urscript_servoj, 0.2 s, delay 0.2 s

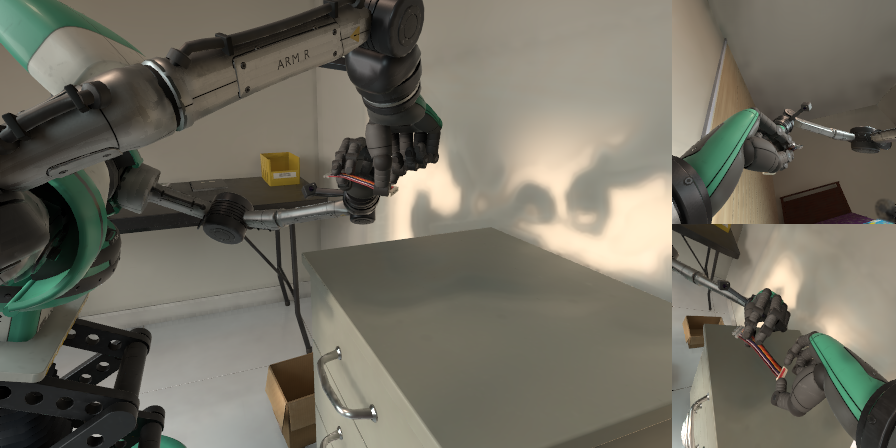R joints -16 107 60 99 126 -67 -23, 552 -277 152, 8 12 -99, 66 74 14, 12, tips 18 28 107, 18 66 108, 7 44 74, -10 41 65, -22 40 59. L joints 81 -5 -49 59 162 -64 -80, 510 -214 167, -50 -87 -5, -9 11 -99, 0, tips 15 -39 125, 25 -51 126, 6 -54 125, -9 -41 61, -21 -40 55. Torso joints 93. Camera 327 -725 263, 30 91 -30, 95 -32 -2
servoj([-0.2849, 1.8761, 1.0411, 1.7265, 2.2018, -1.1678, -0.4063]) # right
rq_move(223) # right
set_thumb([0.018, 0.028, 0.107]) # right
set_index([0.018, 0.066, 0.108]) # right
set_middle([0.007, 0.044, 0.074]) # right
set_ring([-0.010, 0.041, 0.065]) # right
set_little([-0.022, 0.040, 0.059]) # right
servoj([1.4106, -0.0792, -0.8639, 1.0236, 2.8271, -1.1257, -1.3909]) # left
rq_move(255) # left
set_thumb([0.015, -0.039, 0.125]) # left
set_index([0.025, -0.051, 0.126]) # left
set_middle([0.006, -0.054, 0.125]) # left
set_ring([-0.009, -0.041, 0.061]) # left
set_little([-0.021, -0.040, 0.055]) # left
set_torso([0.093])

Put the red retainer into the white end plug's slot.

servoj([-0.2888, 1.8866, 1.0402, 1.7238, 2.2045, -1.1596, -0.4042]) # right
rq_move(224) # right
set_ring([-0.010, 0.041, 0.066]) # right
set_little([-0.021, 0.039, 0.060]) # right
set_thumb([0.015, -0.045, 0.123]) # left
set_index([0.024, -0.048, 0.125]) # left
set_middle([0.006, -0.052, 0.124]) # left
set_ring([-0.010, -0.040, 0.062]) # left
